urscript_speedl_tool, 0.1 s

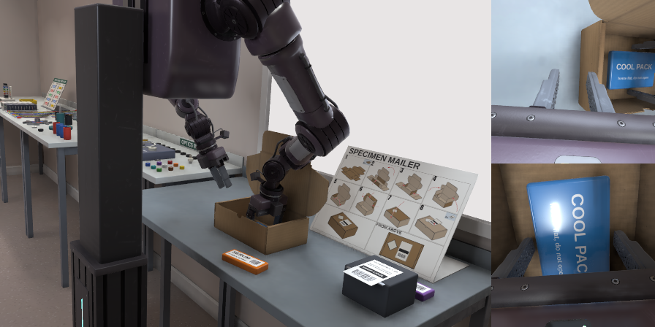R 77 487 1260, -13 98 16, 78 0 63, 102. L -48 387 1411, 45 89 -2, 55 -30 -78, 34. Base. Camera 505, 1 22 98, 100 -6 0

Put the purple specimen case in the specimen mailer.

speedl(in_tool([0.007, 0.002, -0.019, 0.00, 0.00, 0.00]), a=5) # right
rq_move(20) # right
speedl(in_tool([0.000, 0.000, 0.000, 0.00, 0.00, 0.00]), a=5) # left
rq_move(175) # left
set_base([0.000, 0.000, 0.00])
